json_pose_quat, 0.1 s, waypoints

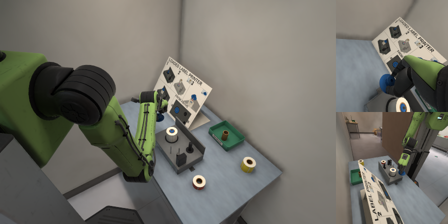R 482 -240 158, 0 0 -100, 96 -29 0, 14, tips 15 27 124, 16 67 125, 7 44 66, -10 42 59. Base. Camera -226 -384 859, 72 10 -68, 14 -99 1
{"arm": {"position": [0.482, -0.240, 0.158], "rotation": [0.000, 0.803, 0.596, 0.001], "gripper": 0.014, "thumb": [0.015, 0.027, 0.124], "index": [0.016, 0.067, 0.125], "middle": [0.007, 0.044, 0.066], "ring": [-0.010, 0.042, 0.059]}, "base": [0.000, 0.000, 0.000]}

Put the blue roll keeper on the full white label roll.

{"arm": {"position": [0.453, -0.284, 0.157], "rotation": [0.000, 0.849, 0.528, 0.001], "gripper": 0.000, "thumb": [0.016, 0.032, 0.122], "index": [0.016, 0.060, 0.124], "middle": [0.007, 0.044, 0.064], "ring": [-0.010, 0.042, 0.058]}}
